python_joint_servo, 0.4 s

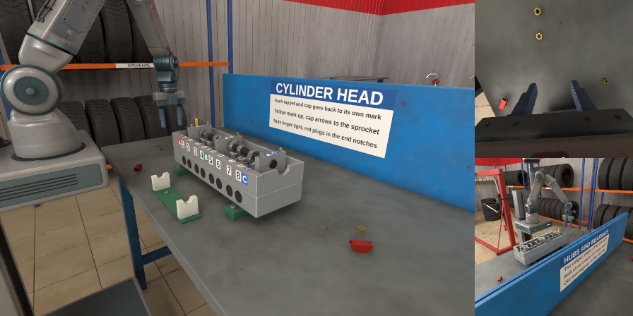R joints 7 29 33 121 -27 37 -43, 458 148 928, 0 0 -100, 100 -4 0, 56. Torso joints 544. Base. Camera 78 -841 1156, 54 77 -34, 82 -57 -1
arm.servo_j([0.119, 0.511, 0.574, 2.107, -0.464, 0.643, -0.758])
arm.gripper.move(0.056)
torso.move(0.544)
base.move(0.000, 0.000, 0.000)

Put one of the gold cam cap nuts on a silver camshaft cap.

arm.servo_j([-0.146, 0.661, 0.493, 2.030, -0.564, 0.576, -0.486])
arm.gripper.move(0.032)
